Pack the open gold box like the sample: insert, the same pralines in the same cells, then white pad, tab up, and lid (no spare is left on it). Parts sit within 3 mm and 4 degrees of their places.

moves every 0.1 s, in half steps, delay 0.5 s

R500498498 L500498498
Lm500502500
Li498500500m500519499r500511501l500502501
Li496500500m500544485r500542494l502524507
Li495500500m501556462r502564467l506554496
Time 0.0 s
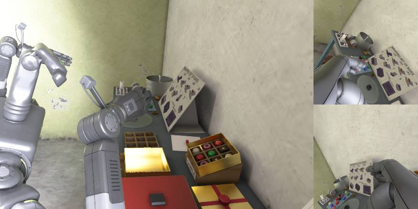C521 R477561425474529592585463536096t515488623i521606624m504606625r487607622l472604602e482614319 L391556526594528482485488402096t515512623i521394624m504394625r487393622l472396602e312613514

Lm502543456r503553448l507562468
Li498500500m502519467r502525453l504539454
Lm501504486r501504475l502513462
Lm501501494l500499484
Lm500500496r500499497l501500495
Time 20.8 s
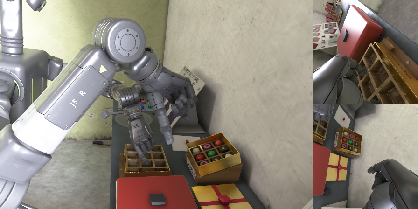C521 R512553367548585479541500591072t515488623i516605624m506544575r490540566l479539560e435565328 L495619437540591511485495599035t515488624i515420625m506455563r490458556l478458551e446587528

L502506498497500496500
L496508501497500493500
L495514505494500491500
L493516505495500493500
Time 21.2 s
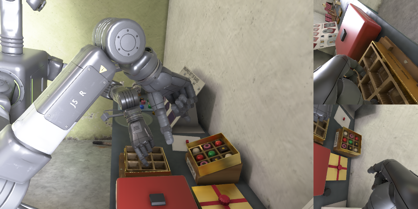C521 R512553367548585479541500591072t515488623i516605624m506544575r490540566l479539560e435565328 L495621437540591511485495599035t514488624i515420625m506455563r490458556l478458551e446588527

L495518505495500495500
L496514501
L498512500
L498510500
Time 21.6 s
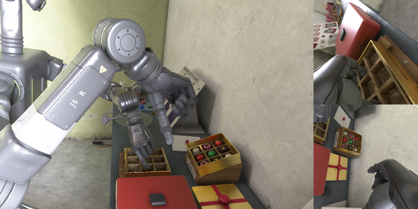C521 R512553366548585479541500591072t515488623i516605624m506544575r490540566l479539560e435565328 L495623437543590509485498599035t514488625i514420625m506455563r490458556l478458551e445590528

hold
hold
hold
Lt501495500i501505500
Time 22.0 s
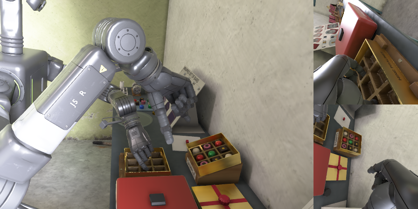C521 R512553367548585479541500591072t515488623i516605624m506544575r490540566l479539560e435565328 L495627437545589507484500599035t514488625i514420625m506455563r490458556l478458551e443593530

Lt501500500i500501500
Lt500501500i500499500
L498498502t500502500i500498500
Lt500502500i500498500
Lt500503500i500497500
Lt500503500i500496500m500500501r500500501l500500501
Lm500501505r500500503l500502504
Lt501501500m500502507r500501503l500501503
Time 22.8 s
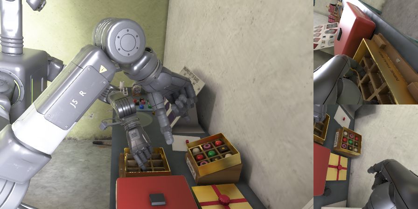C521 R512553367548585479541500591072t515488623i516605624m506544575r490540566l479539560e435565328 L495628437545589507485500599039t514491625i515418625m506455563r490458556l478458551e443593529

Lm500501508r500502507l501502505
L498490500m500500506l501500503
L498474500r500500504l500500503
L498458500m500500502r500500502l500500502
L498448502r500500502e514466499
L498442502m500500501
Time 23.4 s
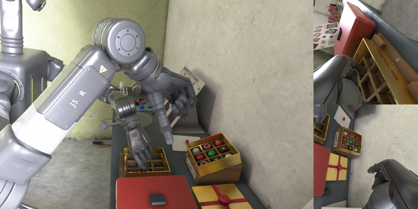C521 R512553367548585479541500591072t515488623i516605624m506544575r490540566l479539560e435565328 L495628437545589507485500599042t515493625i515414625m506457569r490458559l478460554e443593530

L498436502l501500501
L496450501r500500501
L496470501
Ll500501501
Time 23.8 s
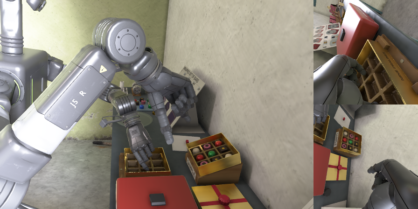C521 R512553367548585479541500591072t515488623i516605624m506544575r490540566l479539560e435565328 L495622437545589507485500599043t515493625i515414625m506457574r490459564l478460558e445590530

hold
hold
L493498526t500495500i500506500
L486498556500498500500t500490500i500512500
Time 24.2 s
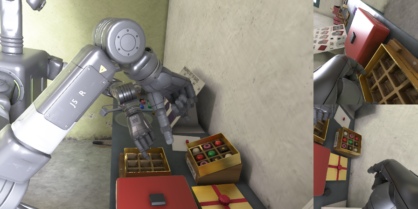C521 R512553366548585479541500591072t515488623i516605624m506544575r490540566l479539560e435565328 L495612437545589507485500599043t515493625i515414625m506457574r490460566l479460559e447584530

L477498592500496500500t500489500i500512500
L469498614500494500500t500490500i500507500
L466498629500492500500t500492500i500505500
L464500639500490500500t500500499i501504500
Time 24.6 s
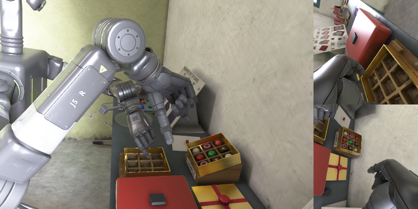C521 R512553366548585479541500591072t515488623i516605624m506544575r490540566l479539560e435565328 L495612438545589507485500599041t515492625i515415625m506457574r490460566l478461560e446584531

L464500641500490500500t500496499i501510499m500500498r500500498l501499498
L464500639500490500500t500498500i500502500m500499500r500501500l501500500
L464498639500490500500t500496500i500502500m500499500r500500499e395472598
L464498641500488500500t500500501i499497500m500500501r500500501l500500501
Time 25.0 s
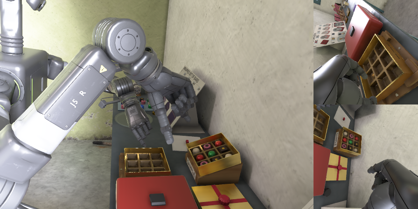C521 R512553367548585479541500591072t515488623i516605624m506544575r490540566l479539560e435565328 L490612459545589508481501598023t515480625i515426625m506457574r490460566l478461560e437585549

L465498643500488500500t500499500
L462500642500488500500
L462500640500488500500
L462500642500488500500
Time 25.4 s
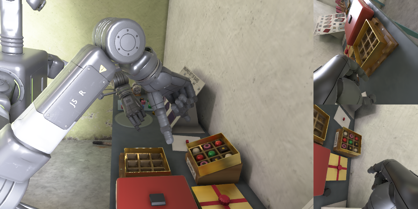C521 R512553367548585479541500591072t515488623i516605624m506544575r490540566l479539560e435565328 L483612487545589511474501597018t515477624i515431625m506456573r490460566l479461559e417583571

L464498641500488500500
L466498641500488500500t500501500
L466500641500488500500
L464500641500488500500
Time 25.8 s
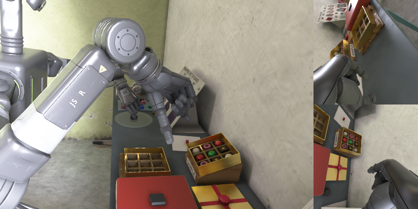C521 R512553367548585479541500591072t515488623i516605624m506544575r490540566l479539560e435565328 L476612516544589514466501594018t515476624i515430625m506456574r490460566l479461560e392574585

L464500639500488500500
L466498639500488500500
L466500639500490500500
L464500639500490500500
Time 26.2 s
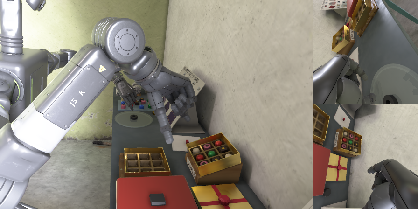C521 R512553367548585479541500591072t515488623i516605624m506544575r490540566l479539560e435565328 L469612544543589518458502591018t515477624i515430625m506456574r490460566l479461560e370563589

L466500639502492500500
L465502637502492500500
L468508628500492500500
L471516612500494500500
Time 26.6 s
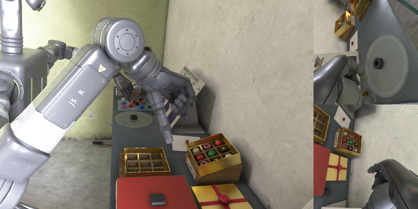C521 R512553367548585479541500591072t515488623i516605624m506544575r490540566l479539560e435565328 L462612573541589521451502587019t515477624i515430625m506456574r490460566l479461560e357554587

L481528579500496500500
L490536545
L497528517
L499510504
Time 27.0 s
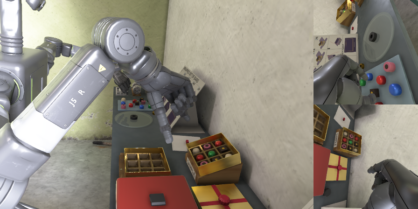C521 R512553367548585479541500591072t515488623i516605624m506544575r490540566l479539560e435565328 L455613600541588523446503584019t515477624i515430625m506456574r490460566l479461560e355552587

hold
hold
hold
hold
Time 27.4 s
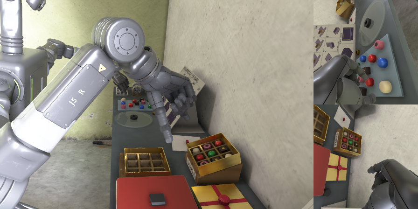C521 R512553367548585478541500591072t515488623i516605624m506544575r490540566l479539560e435565328 L452619612540588523445503583019t515477624i515430625m506456574r490460566l479461560e358555588

L501498496
hold
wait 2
L500514498
L498532498
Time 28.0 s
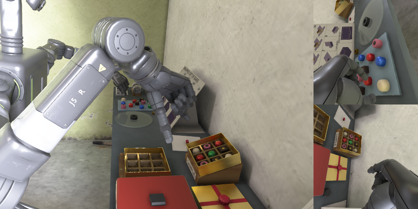C521 R512553367548585478541500591072t515488623i516605624m506544575r490540566l479539560e435565328 L452619612540588524445503583019t515477624i515430625m506456574r490460566l479461560e357555587

L498542498
L500536498
L500520498
hold
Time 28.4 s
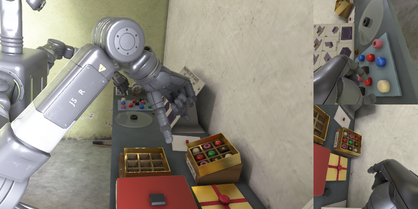C521 R512553367548585478541500591072t515488623i516605624m506544575r490540566l479539560e435565328 L452620612540588524445503583019t515477624i515430625m506456574r490460566l479461560e358555588

L500498500
hold
hold
Lt500495500i500504500
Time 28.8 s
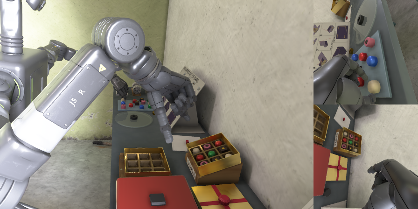C521 R512553367548585478541500591072t515488623i516605624m506544575r490540566l479539560e435565328 L452627611540588524445503583019t515477624i515430625m506456574r490460566l479461560e359556588

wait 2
Lt500496500i500504500
Lt500496500i500504500
Li500504500
Lt500498499i500503499
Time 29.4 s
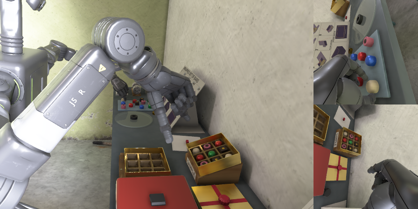C521 R512553367548585478541500591072t515488623i516605624m506544575r490540566l479539560e435565328 L452627611540588524445503583014t515474624i515432625m506457574r490460566l479461560e359556588

Lt500494498i501506498m500500497r500500497l500500498
L500484498
L500460498t500492499i501507499m500500497r500500497l501500497
L505434485502504500500i501506499m500500497r500500497
L512416459500512500500m500500497r500500497l501499498
